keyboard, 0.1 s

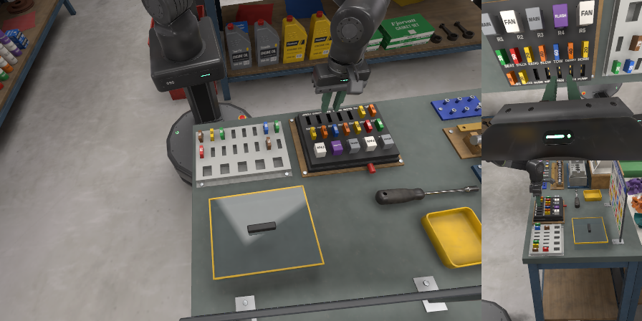R 185 505 451, 0 100 0, -100 0 -9, 19. Base. Camera 588, -8 86 51, 100 9 0

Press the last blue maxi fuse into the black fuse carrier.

> a23 s2
